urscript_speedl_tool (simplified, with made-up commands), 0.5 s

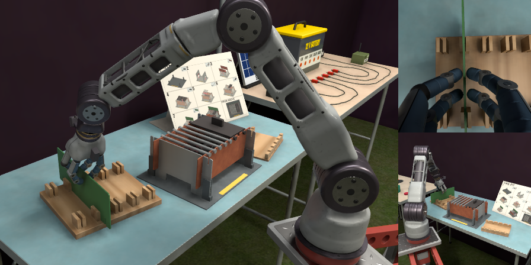R -281 572 930, -25 93 28, 76 1 65, 5, tips 18 -10 146, 18 11 147, -18 11 147, -18 -11 147. Base. Camera 681, 3 42 91, 100 -6 0

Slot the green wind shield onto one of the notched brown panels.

speedl(in_tool([0.000, 0.000, 0.000, 0.00, 0.00, 0.00]), a=5)
rq_move(255)
set_thumb([0.000, 0.046, -0.025])
set_index([0.000, -0.064, -0.040])
set_middle([0.000, -0.062, -0.038])
set_ring([0.000, 0.063, -0.040])
set_base([0.000, 0.000, 0.000])
